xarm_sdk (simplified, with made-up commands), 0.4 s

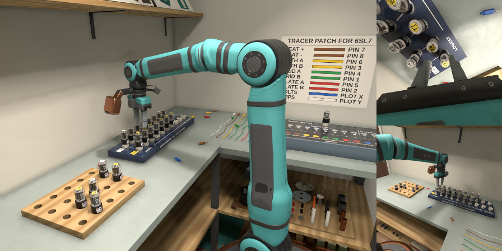R 555 -339 144, 0 -1 -100, -76 65 -1, 42. Base. Camera 227 745 514, 11 -94 -33, -99 -11 -2
arm.set_servo_cartesian([554.8, -339.0, 144.5, -179.7, -0.3, -130.6])
arm.set_gripper_position(321)
base.move(0.0, 0.0, 0.0)

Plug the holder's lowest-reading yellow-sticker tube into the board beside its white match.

arm.set_servo_cartesian([564.0, -231.0, 144.4, -179.8, 0.2, -130.1])
base.move(0.1, 0.0, 0.0)
